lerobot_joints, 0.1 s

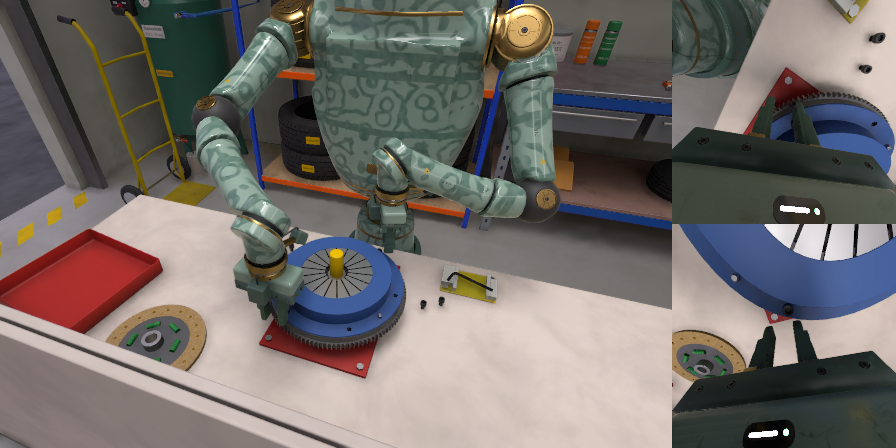R joints 71 14 -86 63 98 -94 81, 536 -94 86, 1 -1 -100, 3 100 -1, 26. L joints 34 22 -71 122 91 -140 66, 262 58 85, 0 1 -100, 94 35 1, 26. Torso joints 401. Base. Camera 925 170 642, -75 -27 -60, -33 94 -1
{"right_j1.pos": 71.3, "right_j2.pos": 14.1, "right_j3.pos": -86.2, "right_j4.pos": 63.1, "right_j5.pos": 98.0, "right_j6.pos": -93.9, "right_j7.pos": 80.5, "right_grip.pos": 24, "left_j1.pos": 34.1, "left_j2.pos": 21.6, "left_j3.pos": -71.4, "left_j4.pos": 122.4, "left_j5.pos": 90.8, "left_j6.pos": -139.9, "left_j7.pos": 66.4, "left_grip.pos": 24, "t1.pos": 401.4, "forward.pos": 0.0, "left.pos": 0.0, "turn_left.pos": 0.0}

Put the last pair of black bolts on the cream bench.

{"right_j1.pos": 71.8, "right_j2.pos": 15.5, "right_j3.pos": -88.5, "right_j4.pos": 67.0, "right_j5.pos": 98.8, "right_j6.pos": -92.9, "right_j7.pos": 111.7, "right_grip.pos": 24, "left_j1.pos": 35.1, "left_j2.pos": 20.4, "left_j3.pos": -70.2, "left_j4.pos": 119.7, "left_j5.pos": 90.9, "left_j6.pos": -139.2, "left_j7.pos": 87.4, "left_grip.pos": 24, "t1.pos": 402.1, "forward.pos": 0.2, "left.pos": 0.1, "turn_left.pos": 0.0}
